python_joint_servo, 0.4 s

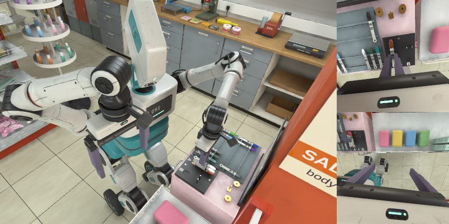R joints -9 143 46 82 -36 115 -148, 336 -285 307, 0 0 -100, 0 -100 0, 128. L joints 130 16 -112 97 -52 79 -102, 408 39 59, 0 0 -100, 16 -99 0, 10. Torso joints 215. Base. Camera 645 -452 785, -51 54 -67, 69 72 6
right.servo_j([-0.161, 2.498, 0.796, 1.432, -0.622, 2.002, -2.581])
right.gripper.move(0.128)
left.servo_j([2.266, 0.284, -1.956, 1.685, -0.915, 1.380, -1.784])
left.gripper.move(0.010)
torso.move(0.215)
base.move(0.000, 0.000, 0.000)

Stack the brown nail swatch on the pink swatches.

left.servo_j([2.260, 0.285, -1.959, 1.695, -0.923, 1.369, -1.777])
left.gripper.move(0.000)
